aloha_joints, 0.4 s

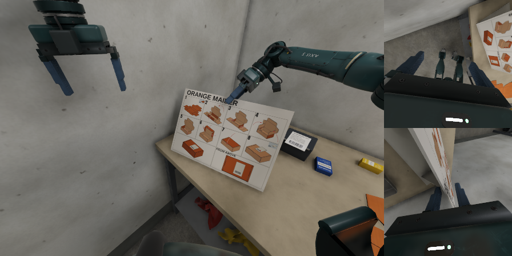R joints 117 50 -119 66 -32 81 -30, 549 -278 1105, 3 66 -75, -62 60 50, 34. L joints 136 22 -116 73 -49 98 -135, 482 131 1218, 0 0 -100, 0 -100 0, 110. Torso joints 391. Base. Camera 114 -20 1334, 78 -19 -60, -24 -97 0
[2.373, 0.381, -2.018, 1.277, -0.847, 1.707, -2.364, 1.00, 2.038, 0.874, -2.070, 1.147, -0.550, 1.410, -0.517, 0.31, 0.391, 0.000, 0.000, 0.000]

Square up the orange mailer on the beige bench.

[2.373, 0.381, -2.017, 1.278, -0.847, 1.707, -2.364, 1.00, 2.044, 0.871, -2.065, 1.121, -0.549, 1.437, -0.521, 0.31, 0.391, 0.000, 0.000, 0.000]
